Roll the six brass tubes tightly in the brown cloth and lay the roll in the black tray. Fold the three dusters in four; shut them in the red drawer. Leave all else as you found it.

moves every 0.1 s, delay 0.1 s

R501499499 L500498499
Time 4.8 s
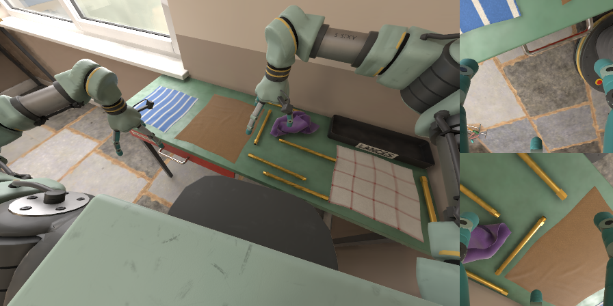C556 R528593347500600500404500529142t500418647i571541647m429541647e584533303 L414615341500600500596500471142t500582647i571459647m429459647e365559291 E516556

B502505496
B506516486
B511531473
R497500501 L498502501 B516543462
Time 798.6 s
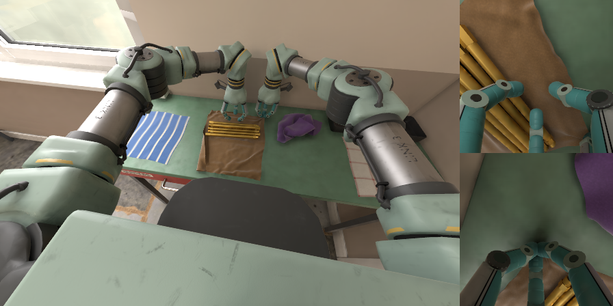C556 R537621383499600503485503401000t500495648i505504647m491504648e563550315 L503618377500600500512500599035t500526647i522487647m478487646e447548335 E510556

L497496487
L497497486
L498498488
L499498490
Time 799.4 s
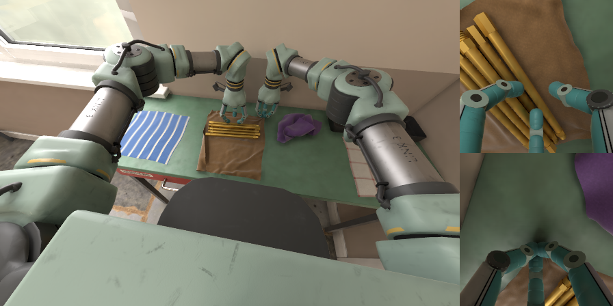C556 R537621383499600503485503401000t500495648i505504647m491504648e563550315 L502617372500600500511500599035t500526647i522487647m478487646e443546335 E510556

hold
L500500498
L500502498
L500504498
L500506499
L500505501
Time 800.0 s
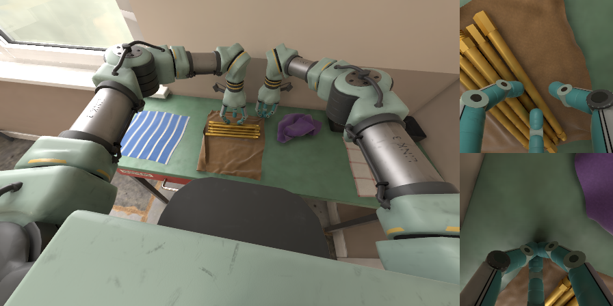C556 R537621383499600503485503401000t500495648i505504647m491504648e563550315 L502618371500600500511500599035t500526647i522487647m478487646e443547335 E510556

L501504504
L501502506
L501502508
L501502508
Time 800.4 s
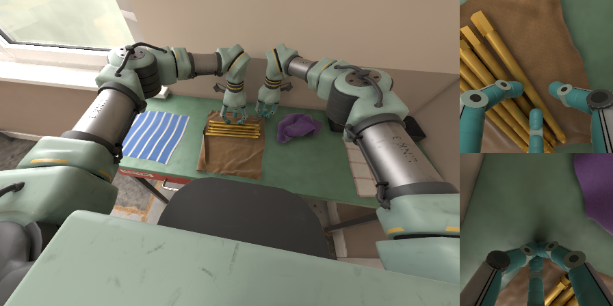C556 R537622385499600503485503401000t500495648i505504647m491504648e563551318 L502619375500600500510500599035t500526647i522487646m478487646e444548337 E510556

L501502508
L501502508
L501502508i500501501m499500501
L501502507
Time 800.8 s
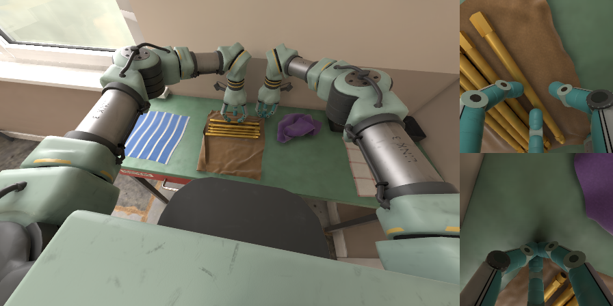C556 R537622385499600503485503401000t500495648i505504647m491504648e563551318 L503619378500600499510501599035t500526647i522487646m478487646e446548337 E510556

L501502505
L500503503
L500500501
hold
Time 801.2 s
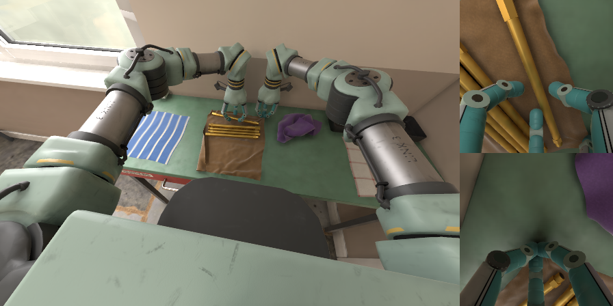C556 R536621383499600503485503401000t500495648i505504647m491504648e562550315 L503620378500600499511501599036t500526647i522487647m477487647e448549335 E510556

Lm500500499
hold
hold
L500499499501502500500
L500499498500505500500
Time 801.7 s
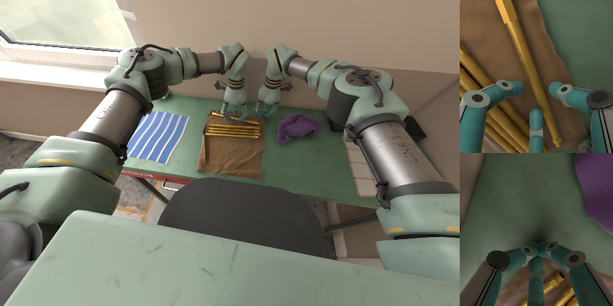C556 R537621383499600503485503401000t500495648i505504647m491504648e563550315 L503619378500600500511500599035t500526647i522487647m477487646e448549335 E510556

L500499498500509500500
L500499498500512500500
L500499498500513500500
L500500498500513500500
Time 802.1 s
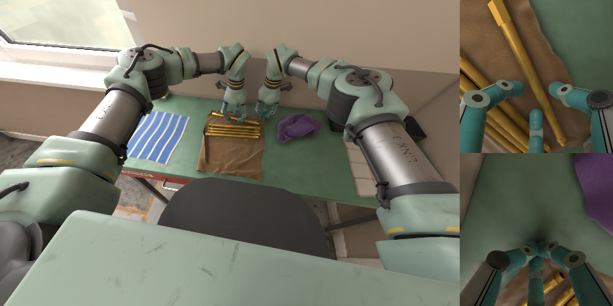C556 R537621383499600503485503401000t500495648i505504647m491504648e563550315 L503620378500600500520500598036t500526647i522487647m477487646e448548335 E510556

L500502498500510500500
L500504498
L500505498
L500505498
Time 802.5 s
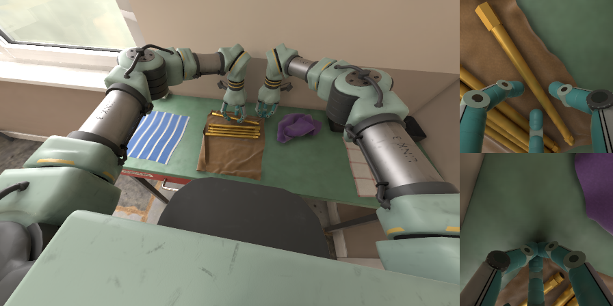C556 R537621383499600503485503401000t500495648i505504647m491504648e563550315 L503621377500600500530500595036t500526647i522487647m477487646e448549335 E510556

L500503499
hold
hold
Li500500499
hold
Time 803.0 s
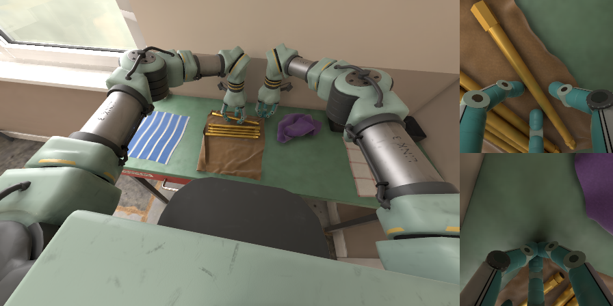C556 R537621383499600503485503401000t500495648i505504647m491504648e563550315 L503622378500600500530500595035t500526647i522487647m477487646e448550335 E510556

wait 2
Lt500492500i493504500m507504500
Lt500488500i490505500m510506500
Lt500488500i490506500m510506500
Lt500498499i497502499m503502499
Lt500491496i491507495m509507495
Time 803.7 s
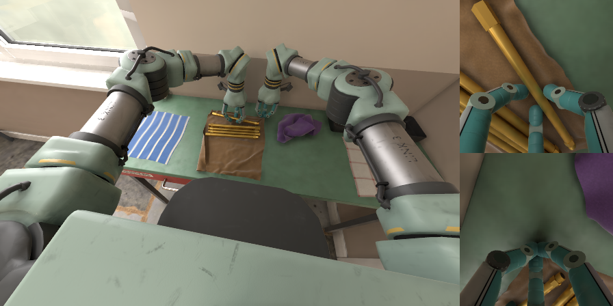C556 R537621383499600503485503401000t500495648i505504647m491504648e563550315 L503622378500600500530500595021t500518648i515490647m484490647e448550335 E510556

Lt500485493i485510491m515510491
Lt500483493i483511491m517511491
Li487510493m513510493
Li491509494m509509494
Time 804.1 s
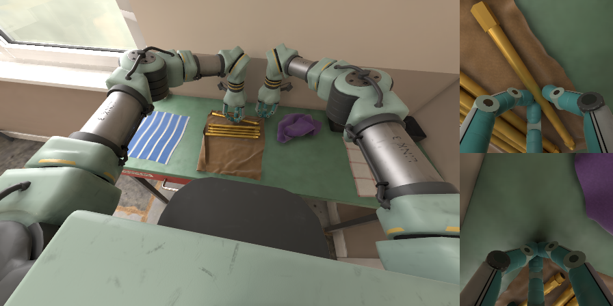C557 R537622385499600503485503401000t500495648i505504647m491504648e563551318 L503623380500600500530500595009t500517647i506492643m493492643e448550336 E510556

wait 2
L500497498
L500493497
L500488496500499500500
L499484495500497500500
L499482492500494500500
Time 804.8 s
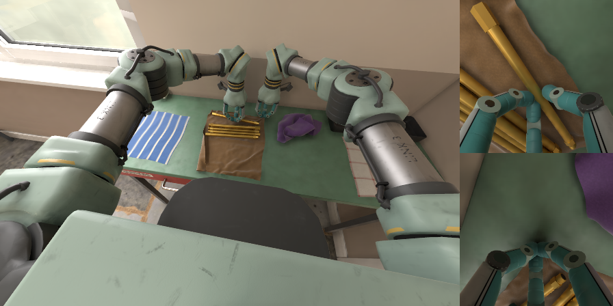C556 R537621383499600503485503401000t500495648i505504647m491504648e562550315 L503621377500600500530500595008t500517647i506492644m493492644e448549335 E510556

L499483490500493500500
L498486487500492500500
L498489485500492500500
L497492483500491500500
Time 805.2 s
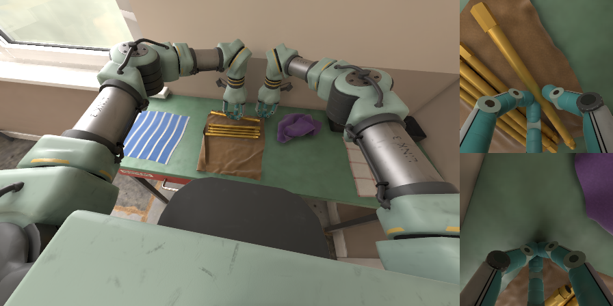C556 R537621383499600503485503401000t500495648i505504647m491504648e563550315 L503616375500600500524500597008t500517647i506492644m493492644e445546335 E510556

L498493481500492500500e490502500
L497494481501492500500
L497495480502493500500
L497498480505495500500
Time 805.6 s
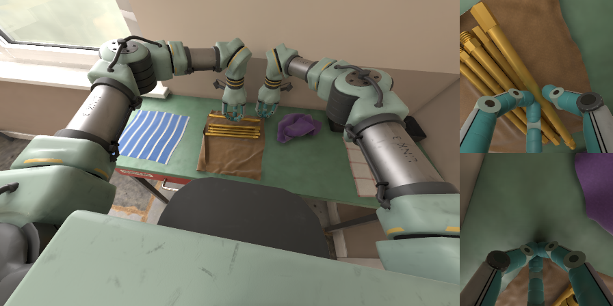C556 R537621383499600503485503401000t500495648i505504647m491504648e563550315 L502614370500600500515500599008t500517647i506492644m493492644e441545334 E510556

L498499480508497499500
L498500479510499499500
L498500479511500499500
L498499482509500499500
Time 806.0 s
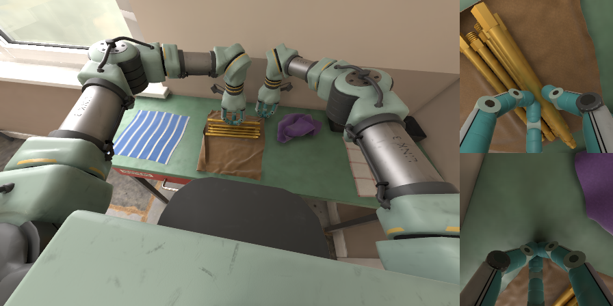C556 R537621383499600503485503401000t500495648i505504647m491504648e563550315 L501614364501600507510493599008t500516647i506492644m493492644e436545334 E510556

L499499485507500499500
L500499490505500499500
L500499494
hold
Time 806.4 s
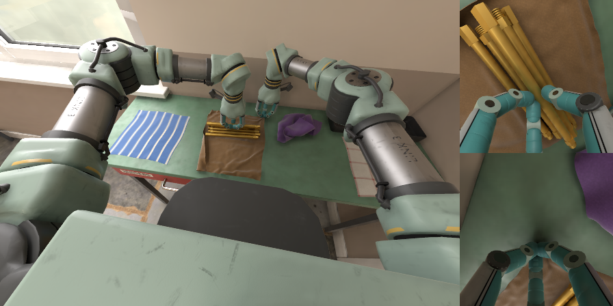C557 R537622385499600503485503401000t500495648i505504647m491504648e563551318 L501615361502599516510484598008t500516647i506492644m493492644e432545335 E510556

hold
hold
L500499498502500500500
L500500498505500500500
L501501496509500499500
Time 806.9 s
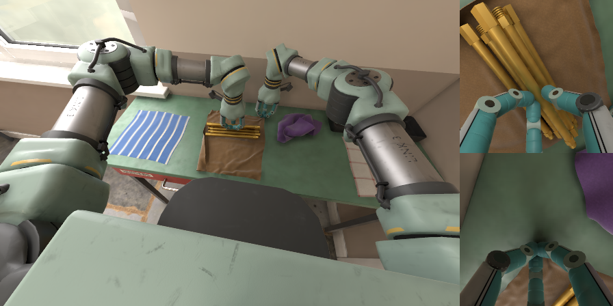C557 R537622385499600503485503401000t500495648i505504647m491504648e563551318 L501615361502598518510482598008t500516647i506492644m493492644e432545335 E510556

L501502495512500499500
L501502494513500498500
L500503494514500498500
L500503494514500498500
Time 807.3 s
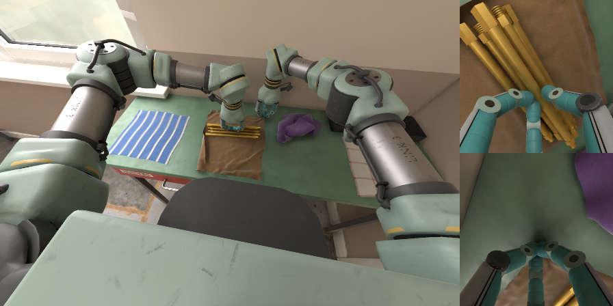C557 R537622385499600503485503401000t500495648i505504647m491504648e563551318 L501616360503596528510472595008t500516647i506492644m493492644e431545335 E510556

L501503494513500499500
L501504495510500499500
L501504496506500500500
L500504498
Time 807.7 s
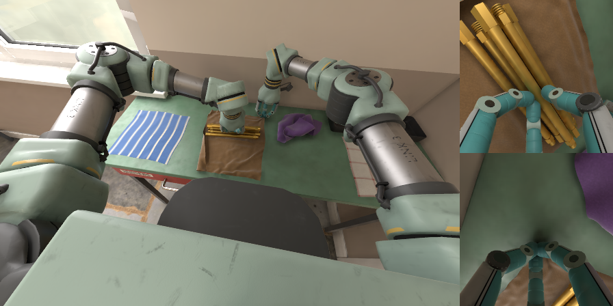C557 R537622385499600503485503401000t500495648i505504647m491504648e563551318 L501617359504591541509458591008t500516647i506492644m493492644e431546335 E510556

L500503498
hold
L500500499
Lt500490495i497507497m504506497
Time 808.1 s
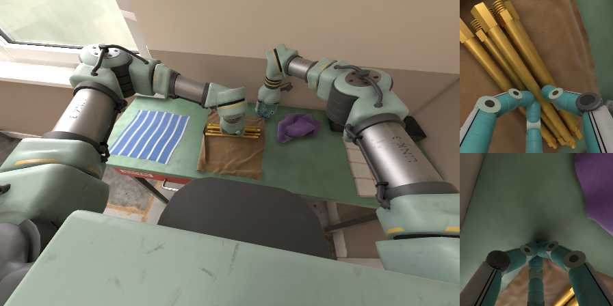C557 R537622385499600503485503401000t500495648i505504647m491504648e563551318 L501618359504590543509456590008t500516647i506492644m493492644e431547335 E510556

Lt500493497i501504499m499504499
hold
hold
Lt500494498i500504500m500504500
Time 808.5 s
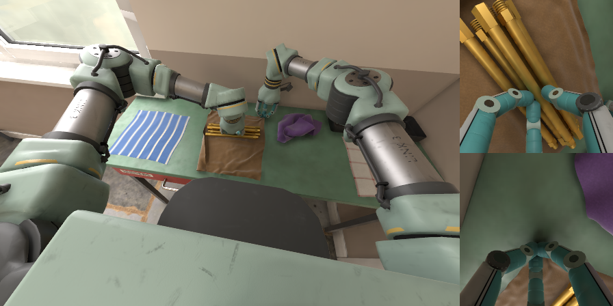C557 R537622385499600503485503401000t500495648i505504647m491504648e563551318 L501619359504590543509456590009t500516647i507491644m493491644e431547335 E510556

Lt500498499i504501501m496502501
Lt500503499i508499502m492499502
Lt500504500i510498502m491499502
Lt500504500i510499502m491498502
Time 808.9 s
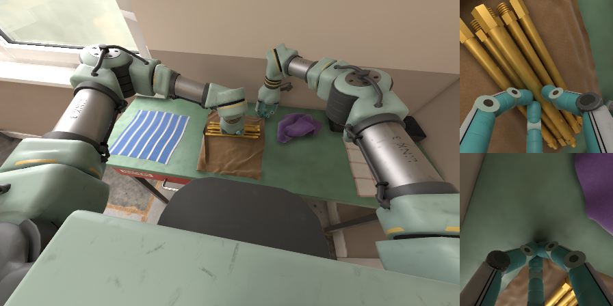C557 R537622385499600503485503401000t500495648i505504647m491504648e563551318 L501619359504590543509456590012t500516647i509491645m490491645e431547335 E510556

Li508499502m493498502
Lt500501500i506499501
L500499499i505499501m496499501
L500499498
